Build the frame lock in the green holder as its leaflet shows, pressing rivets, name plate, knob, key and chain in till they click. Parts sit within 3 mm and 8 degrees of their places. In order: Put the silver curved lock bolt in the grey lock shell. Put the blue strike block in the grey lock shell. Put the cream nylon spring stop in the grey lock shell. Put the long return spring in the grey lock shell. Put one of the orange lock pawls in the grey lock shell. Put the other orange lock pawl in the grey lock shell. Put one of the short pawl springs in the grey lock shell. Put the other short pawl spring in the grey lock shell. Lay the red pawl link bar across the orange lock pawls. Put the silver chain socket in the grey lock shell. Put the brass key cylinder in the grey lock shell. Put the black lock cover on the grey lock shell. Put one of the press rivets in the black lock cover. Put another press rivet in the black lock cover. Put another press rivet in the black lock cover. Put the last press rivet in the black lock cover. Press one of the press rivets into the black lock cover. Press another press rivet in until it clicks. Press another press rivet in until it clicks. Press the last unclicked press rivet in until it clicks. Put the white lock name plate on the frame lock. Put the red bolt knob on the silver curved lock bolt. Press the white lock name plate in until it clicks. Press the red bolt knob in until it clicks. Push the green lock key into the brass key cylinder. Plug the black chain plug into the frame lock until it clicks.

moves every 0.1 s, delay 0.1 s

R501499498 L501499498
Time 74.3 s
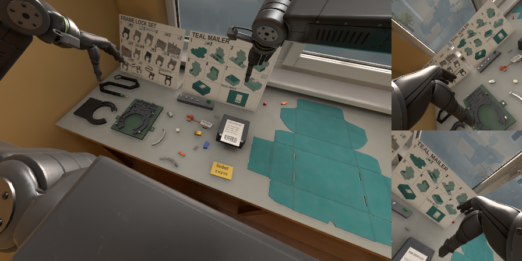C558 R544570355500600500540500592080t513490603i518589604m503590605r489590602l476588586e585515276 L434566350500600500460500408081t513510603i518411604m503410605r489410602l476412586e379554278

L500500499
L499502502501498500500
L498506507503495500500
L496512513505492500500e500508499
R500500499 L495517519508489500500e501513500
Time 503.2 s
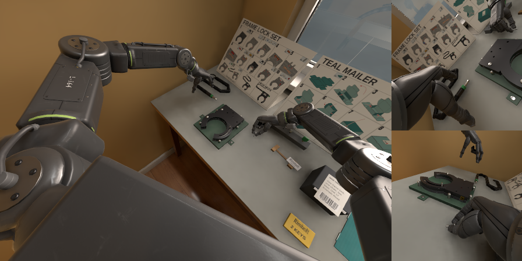C558 R573646339463587468432498574000t514529605i514546605m505537556r491535550l482534546e598580270 L511621388500600500410500456081t513511603i520411604m506410605r491467555l482467550e436553332

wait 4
Rt500506498i501494498
Rm500500499
hold
Rl500500499
hold
hold
R499494499 L503505497500498500500
R499488499501500499500 L506512496500496500500
R498482499504499497500t500505499i501495498 L509520494500494500500e511502502
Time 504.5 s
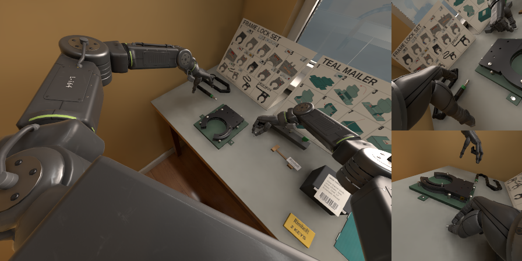C558 R573645340463587468432499574000t514529605i514546605m506537556r491535550l482534545e598580270 L511622387500600500411500455081t513511603i520411604m506410605r491467555l482467550e436553332

R497478499508498494500t500504499 L511524494501492500500
R495475500513498492500m500500501l501500501 L511523494501492500500
R494473501516498490500t499502499i500499500 L510520494501493500500
R493473502518498489500t499503499e522475485 L507515495500495500500
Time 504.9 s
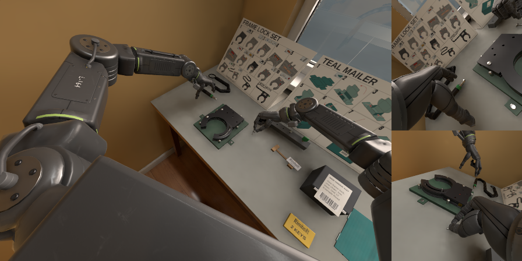C558 R572638340471593476431496572000t514532604i514543604m506537557r491535550l482534545e605575266 L514629386500600500415500448081t513511603i520411604m506410605r491467555l482467550e440554333

R491475503519497488500t499503500i500500501m500500506r500499505l500499504 L505511496500496500500
R489479505519497488500t499502501i500499501
R486484507519498489500t499503501
R483490510519498489500
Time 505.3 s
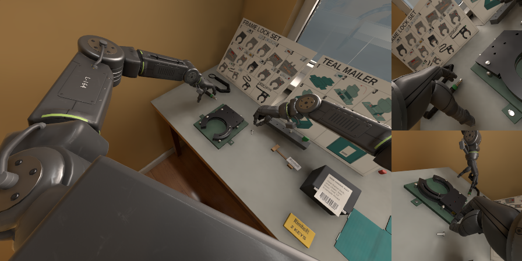C558 R569631343485599497428491569000t513533605i514544606m506536562r491534554l482533549e611566262 L516633385500600500417500444081t513511603i520411604m506410605r491467555l482467550e443555334

R481495512519499489500t500506498i501494498m500500499
R485497510515499492500t500507498i501493498m500500497r500500498l501500498
R491499505t500506498i501494498
Ri501494498m500500497r500500498
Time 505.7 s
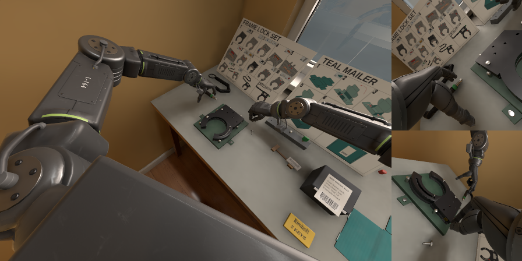C558 R564629347496599516426486566000t512534605i514543605m506537561r491534554l482533549e612562262 L516633385500600500417500444081t513511603i520411604m506410605r491467555l482467550e443555334

Ri501495498r500500498l500500499
R499499499t501504498i501497499r500500499
Rt500504499i500499500m500500501r501500500
Rt500503499i500501500m500500502r500500502l500500501
Rt500506499i500499500l500500502
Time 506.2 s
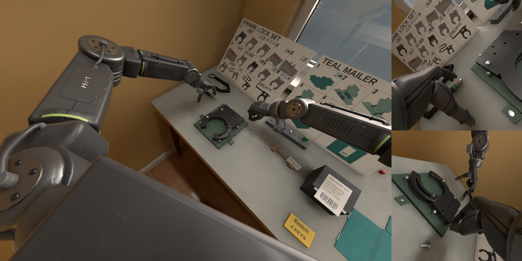C558 R564629348496598518426486565000t512533605i515541605m506537559r492534552l482533547e612562263 L516633385500600500417500444081t513511603i520411604m506410605r491467555l482467550e443555334

Rt501507498i501497499r500500501l500500501
Rt501506498m500500499r500500499
Rt501506498l501500499
Rt500506498i500495498m500500498r500500498l501500498
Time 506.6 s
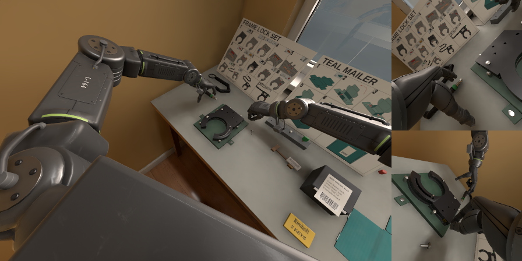C558 R564629348496598518426486565000t513535605i515543606m506537560r492534553l482533548e612562263 L516633385500600500417500444081t513511603i520411604m506410605r491467555l482467550e443554334

Rr500501498
Rm500500498
hold
Rt501505498l500501499
Ri501496498
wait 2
Ri501496499
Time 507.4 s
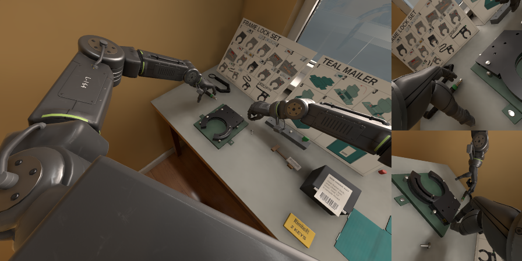C558 R564629348496598518426486565000t512535604i514544605m506537557r492535551l482534546e612562263 L516633385500600500417500444081t513511603i520411604m506410605r491467555l482467550e443555334

hold
hold
hold
hold
Rt501504498
hold
Rt500504498
hold
Rt500504499
hold
hold
hold
hold
hold
Ri501497499
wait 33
R501502497499501502500t500503499
R503504496498503505500t500496500i499503501m500500501r500499501l500500501
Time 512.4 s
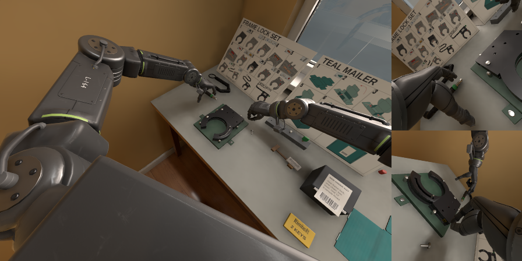C558 R564629348496598518426486565000t512535604i516544606m506537557r492535551l482534546e612562263 L516633385500600500417500444081t513511603i520411604m506410605r491467555l482467550e443555334

R505508495497505508500t500487500i498512501m500500504r500500502l500499502
R507510494497506511500t500483500i498517500m500500505r500500503l500499503
R508513492496506513500
R509514491496507514500i499508499r500500502l500499502
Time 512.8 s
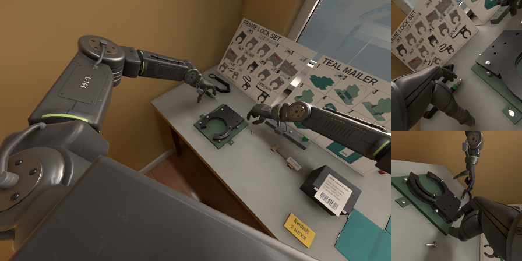C558 R565632346488598515431481570011t512522604i514556606m506536561r492535554l482533548e613566261 L516633385500600500417500444081t513511603i520411604m506410605r491467555l482467550e443555334

R509514491496507515500t500498500l500500501
R509514491497507515500i499500500r500499501
R508514491497506514500
R507514492498505512500i500499500
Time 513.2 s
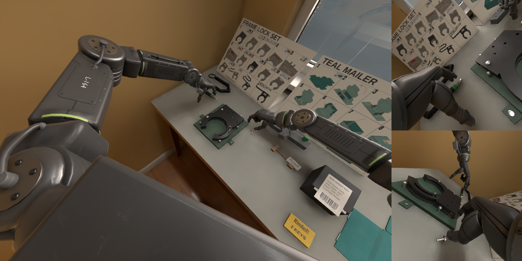C558 R568637343472595512440473576018t512518604i513561606m506537562r492534555l482533550e613575255 L516633385500600500417500444081t513511603i520411604m506410605r491467555l482467550e443555334

R504515494499504508500
R502517496499503505500t501501501i500498500
R500514498i500499500
R500510499
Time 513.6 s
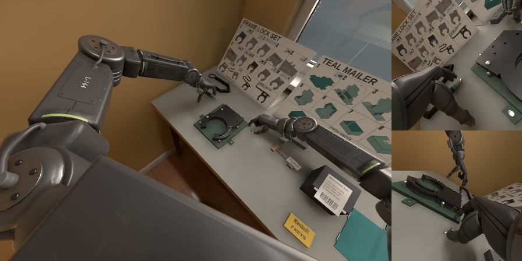C558 R569642342464593511447470579017t512518605i513560606m506537562r492534555l482533550e612582252 L516633385500600500417500444081t513511603i520411604m506410605r491467555l482467550e443555334

R498505500t500501500
R496502500501500500500
R494500500
R494499499
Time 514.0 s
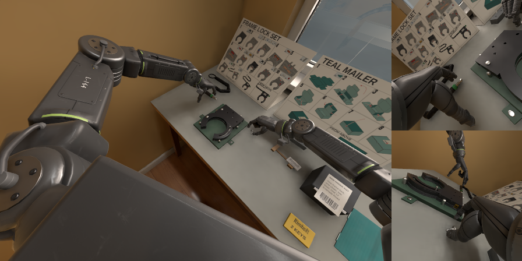C558 R569644342463592511447469579016t513520605i513559606m506537562r492534555l482533550e611584252 L516633385500600500417500444081t513511603i520411604m506410605r491467555l482467550e443555334

R494499500
R495499500
R495499500
R495499500
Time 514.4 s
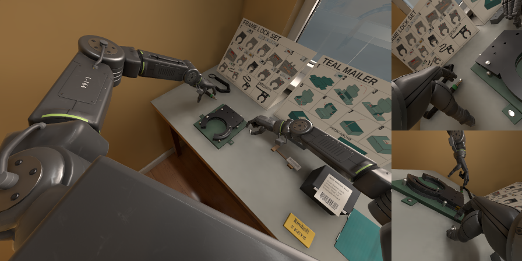C558 R567644342463592512447469579016t513520605i513559606m506537562r492534555l482533550e611584253 L516633385500600500417500444081t513511603i520411604m506410605r491467555l482467550e443555334

R495500500
R496500501
R497499499
R499497498
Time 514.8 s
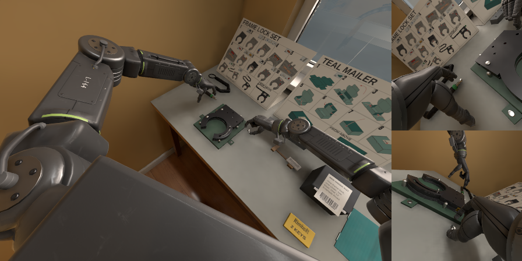C558 R565644343463592512447469579016t513519605i513559606m506537562r492534555l482533550e611584253 L516633385500600500417500444081t513511603i520411604m506410605r491467555l482467550e443555334

R500493497e503493501
R501490498499500500500
R503488499497501501500
R506489499493502502500
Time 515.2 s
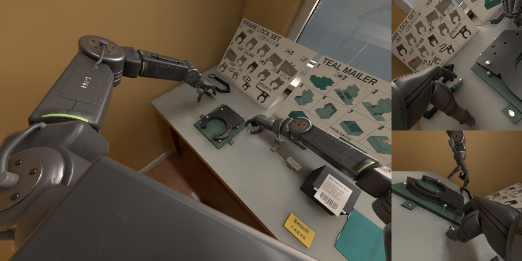C558 R566642342463592511447469579016t513519605i513559606m506537562r492534555l482533550e612582253 L516633385500600500417500444081t513511603i520411604m506410605r491467555l482467550e443555334

R509493501488504504500
R513498502485506506500
R514501503482507507500
R515502503482508508500
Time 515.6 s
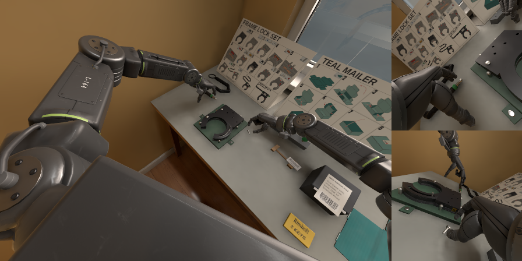C558 R569640343459591501452478585016t513519605i513559606m506537562r492534555l482533550e612579255 L516633385500600500417500444081t513511603i520411604m506410605r491467555l482467550e443555334

R515502503483508508500
R513502502485507507500
R511502501487506506500
R509501501490505506500
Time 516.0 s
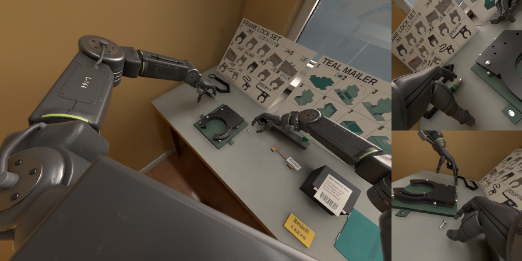C558 R573641343450586487461492592016t513519605i513559606m506537562r492534555l482533550e609579259 L516633385500600500417500444081t513511603i520411604m506410605r491467555l482467550e443555334

R507501500492505504500
R504501500495503503500
R502500499497502501500
hold
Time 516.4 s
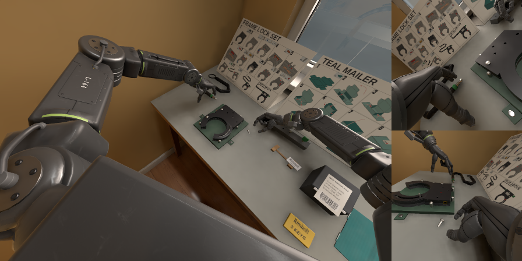C558 R575642344445582482466498594016t513519605i513559606m506537562r492534555l482533550e607579261 L516633385500600500417500444081t513511603i520411604m506410605r491467555l482467550e443555334

hold
R500499499
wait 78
R498495498
R496489498
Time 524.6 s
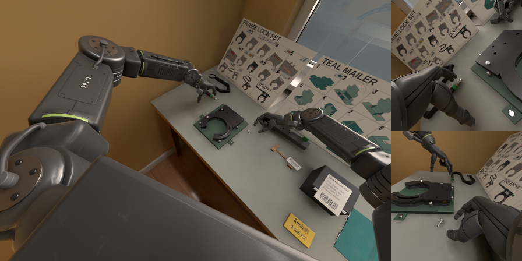C558 R576642344445582482467499594016t513519605i513559606m506537562r492534555l482533550e607579262 L516633385500600500417500444081t513511603i520411604m506410605r491467555l482467550e443555334

R493480498e507488499
R491474498e509482498
R490472498
R492476497
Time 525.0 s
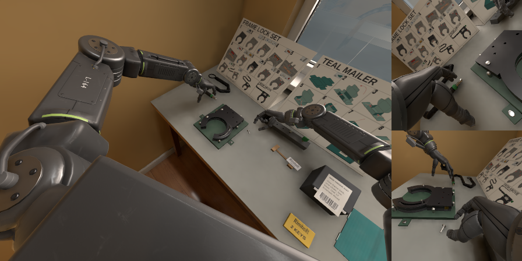C558 R573636343445582482467499594016t513519605i513559606m506537562r492534555l482533550e609576261 L516633385500600500417500444081t513511603i520411604m506410605r491467555l482467550e443555334

R494484498
hold
hold
hold
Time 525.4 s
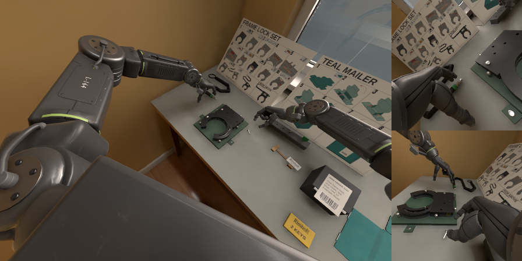C558 R572631343445582482467499594016t513519605i513559606m506537562r492534555l482533550e612572260 L516633385500600500417500444081t513511603i520411604m506410605r491467555l482467550e443555334

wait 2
Rt500497501i499504501
Rt500488501i499514501
Rt500478500i500523499
Rt500475498i500524497
Rt500481497
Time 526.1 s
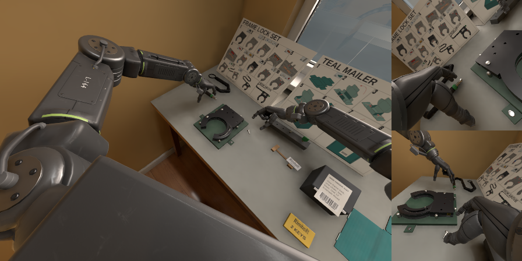C558 R572631343445582482467499594040t512504606i512577606m506537562r492534555l482533550e612572260 L516633385500600500417500444081t513511603i520411604m506410605r491467555l482467550e443555334

Rt500489498
hold
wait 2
Rt500503501i500499501
R499497499501497499500t500509500i500490498
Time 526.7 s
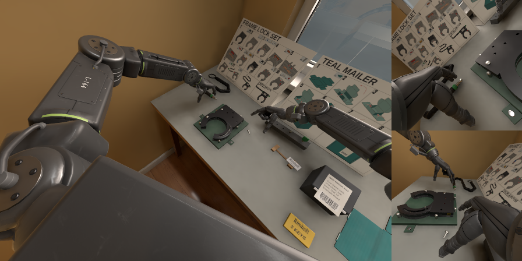C558 R572631343445582482467499594060t512489603i512588604m506537562r492534555l482533550e612572260 L516633385500600500417500444081t513511603i520411604m506410605r491467555l482467550e443555334

R498495499502493497500t500512496i500483490
R497493500503489494500t500514490i500485488
R496493501504486492500t501512487i501490489
R494494501505483490500t501510490i502490495
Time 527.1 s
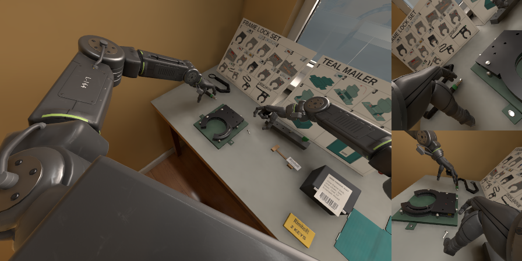C558 R571629343450584479459498591036t513505598i512570594m506537562r492534555l482533550e611571261 L516633385500600500417500444081t513511603i520411604m506410605r491467555l482467550e443555334

R492496502506481490500t501511495i502490499
R491499502506480490500t501510498i501495500
R490501503507479490500t500505499i500495500
R489502502508479490500e484497518
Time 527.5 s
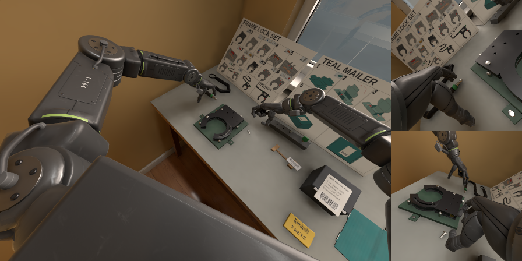C558 R569629344465591476440498580019t514517591i514561592m506537562r492534555l482533550e607569266 L516633385500600500417500444081t513511603i520411604m506410605r491467555l482467550e443555334

R490503502509479491500e485496515
R491504501509480491500t500501500
R492505501510480492500
R494506500510480492500t501502500
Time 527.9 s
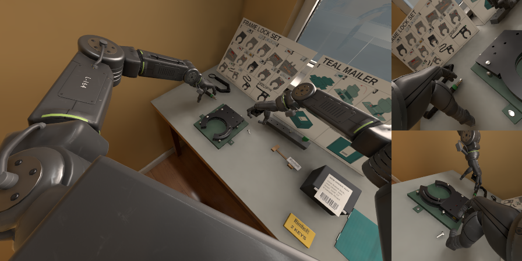C558 R567630345481596479422498563016t514518590i514558591m506537562r492534555l482533550e603568270 L516633385500600500417500444081t513511603i520411604m506410605r491467555l482467550e443554334

R496508499510479493500t500501500i500498500
R498509498511479494500t500502500i500497499m500500498r500500498l501500498
R498509497511479495500t500501500i500499500m499500500r499500500l501500500
R499509497512480495500t500501500i500502500r500500501
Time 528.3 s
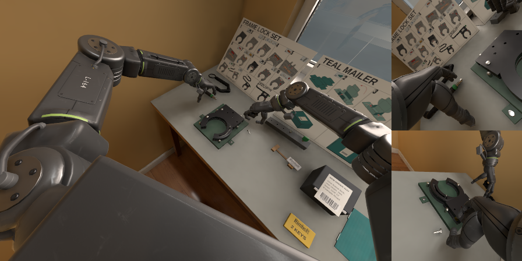C558 R566633346493599487409498542014t514520590i514556591m506537561r492534554l482533549e600569273 L516633385500600500417500444081t513511603i520411604m506410605r491467555l482467550e443554334

R499509497512480496500m500500501r500500501
R499510497512480497500l500500501
R499510497512479498500
R499510497512479498500
